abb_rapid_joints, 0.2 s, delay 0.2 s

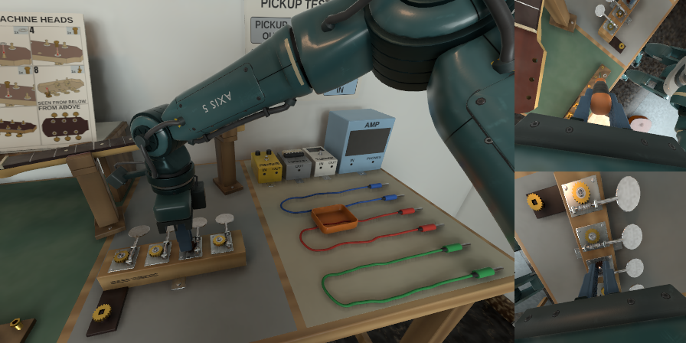R joints 132 -4 -129 85 -38 63 -29, 435 41 63, 0 0 -100, 100 -1 0, 11. L joints 154 64 -123 92 -50 109 145, 374 352 261, 0 -23 -97, -91 -39 9, 28. Torso joints 270. Base. Camera 118 -20 374, 85 -19 -49, -22 -97 0
T_ROB_R: MoveAbsJ [131.8,-3.7,-129.0,85.3,-38.1,63.3,-29.2], vmax, fine, tool0;
T_ROB_R: g_MoveTo 11.2;
T_ROB_L: MoveAbsJ [154.4,64.0,-123.2,91.7,-50.4,109.0,144.6], vmax, fine, tool0;
T_ROB_L: g_MoveTo 28.5;
Set_torso [270.2];
Set_base [0.0,0.0,0.0];

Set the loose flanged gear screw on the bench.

T_ROB_R: MoveAbsJ [138.5,-2.7,-126.8,97.0,-36.3,58.9,-23.0], vmax, fine, tool0;
T_ROB_R: g_MoveTo 8.9;
T_ROB_L: MoveAbsJ [154.4,63.8,-123.2,91.5,-50.3,109.1,144.5], vmax, fine, tool0;
T_ROB_L: g_MoveTo 0.0;
